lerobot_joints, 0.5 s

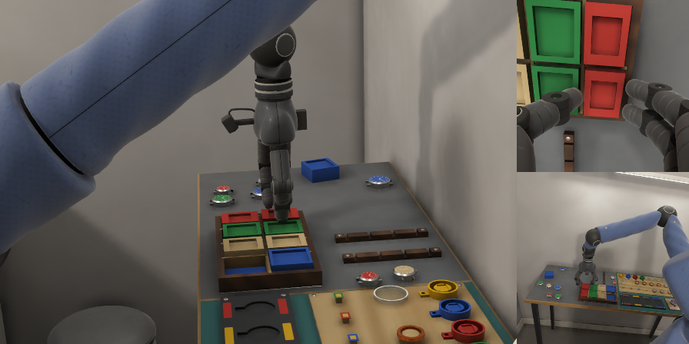R joints 127 23 -117 113 -67 26 121, 680 -49 56, 0 -1 -100, 56 83 0, 46, tips 0 -34 176, 15 34 178, -15 34 179. Torso joints 415. Base. Camera -156 -1076 550, 58 75 -32, 78 -62 -5
{"j1.pos": 126.7, "j2.pos": 23.3, "j3.pos": -117.1, "j4.pos": 113.0, "j5.pos": -67.0, "j6.pos": 25.8, "j7.pos": 121.0, "grip.pos": 30, "thumb_x.pos": 0.0, "thumb_y.pos": -34.2, "thumb_z.pos": 176.4, "index_x.pos": 15.2, "index_y.pos": 34.3, "index_z.pos": 178.1, "middle_x.pos": -15.2, "middle_y.pos": 33.8, "middle_z.pos": 178.5, "t1.pos": 414.7, "forward.pos": 0.0, "left.pos": 0.0, "turn_left.pos": 0.0}

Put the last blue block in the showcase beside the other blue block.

{"j1.pos": 127.4, "j2.pos": 22.8, "j3.pos": -116.6, "j4.pos": 111.6, "j5.pos": -67.8, "j6.pos": 27.3, "j7.pos": 119.9, "grip.pos": 33, "thumb_x.pos": 0.0, "thumb_y.pos": -38.5, "thumb_z.pos": 176.4, "index_x.pos": 15.2, "index_y.pos": 35.7, "index_z.pos": 178.1, "middle_x.pos": -15.2, "middle_y.pos": 37.5, "middle_z.pos": 178.5, "t1.pos": 414.8, "forward.pos": 0.1, "left.pos": 0.0, "turn_left.pos": 0.0}
